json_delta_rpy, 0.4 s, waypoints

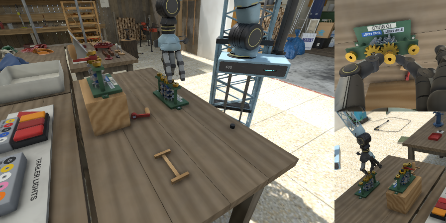R 406 -328 164, 0 0 -100, 78 63 1, 22, tips 0 -25 176, 30 104 172, 0 20 178, -30 104 172. Base. Camera 1179 -36 436, -79 -31 -52, -36 93 -2

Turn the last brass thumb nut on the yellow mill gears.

{"arm": {"position": {"x": -0.7, "y": 0.3, "z": 0.8}, "rotation": {"roll": -0.3, "pitch": 0.0, "yaw": -40.4}, "grip": 0.05, "thumb": {"thumb_x": 0.0, "thumb_y": 12.6, "thumb_z": -4.5}, "index": {"index_x": 0.0, "index_y": -8.8, "index_z": 4.4}, "middle": {"middle_x": 0.0, "middle_y": -20.0, "middle_z": -8.4}, "ring": {"ring_x": 0.0, "ring_y": -6.4, "ring_z": 3.5}}}
